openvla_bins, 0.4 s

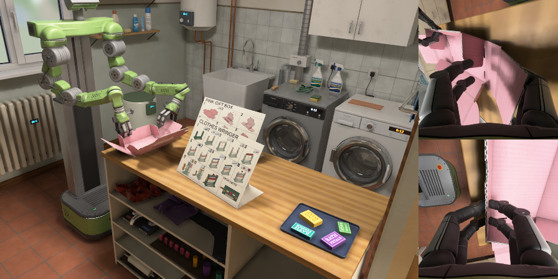R -491 -22 1944, 13 91 40, 75 18 -64, 0, tips 19 -6 143, 18 6 144, -18 5 144, -18 -7 144. L -279 -88 2064, -45 89 -9, 50 34 80, 53, tips 18 35 147, 18 -34 147, -18 -34 147, -18 36 147. Base. Camera 1739, 4 -90 -43

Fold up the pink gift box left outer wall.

127 134 131 128 128 128 0 128 127 128 128 128 127 128 128 128 128 128 128 113 143 94 166 144 97 105 128 128 128 128 128 128 128 128 128 128 128 128 128 128 128
